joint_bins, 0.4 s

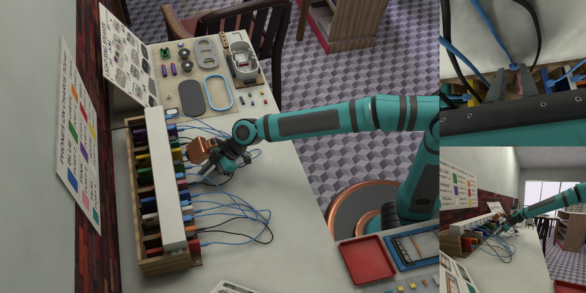R joints 36 2 113 49 34 -70, 699 -342 877, 72 0 -69, 0 100 0, 24. Camera 889 310 1964, -21 -55 -81, -92 39 -3

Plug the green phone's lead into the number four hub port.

127 128 130 128 125 129 42
